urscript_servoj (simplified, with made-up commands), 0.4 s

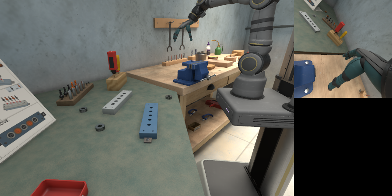R joints 45 -4 -5 95 30 67 -57, 375 -241 1129, 0 0 -100, 100 0 0, 81, tips 13 -10 103, 20 89 104, 5 90 105. Torso joints 503. Base. Camera 437 773 1167, 16 -90 -39, -99 -16 -4
servoj([0.7859, -0.0655, -0.0888, 1.6502, 0.5221, 1.1624, -0.9898])
rq_move(0)
set_thumb([0.013, -0.010, 0.103])
set_index([0.020, 0.089, 0.104])
set_middle([0.005, 0.090, 0.105])
set_torso([0.503])
set_base([0.000, 0.000, 0.0000])

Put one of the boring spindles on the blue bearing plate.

servoj([0.7852, -0.0685, -0.0876, 1.6526, 0.5204, 1.1609, -0.9882])
set_base([-0.001, 0.013, 0.0000])
